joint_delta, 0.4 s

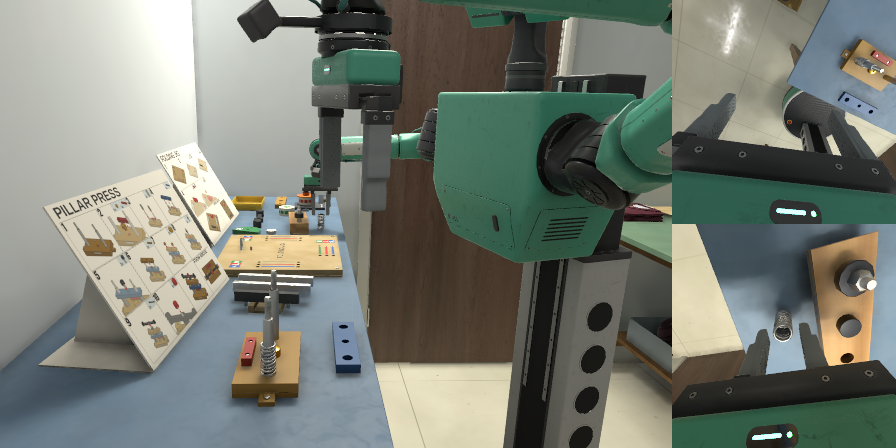R joints 105 122 -107 98 -98 87 -96, 222 -755 60, -1 1 -100, 96 -27 -1, 36. L joints 136 58 -119 100 114 -97 37, 539 373 349, 0 0 -100, 0 -100 0, 110. Torso joints 626. Base. Camera 707 829 431, -31 -92 -24, -95 32 2

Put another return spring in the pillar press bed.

R498499490497499488499500 B500500500
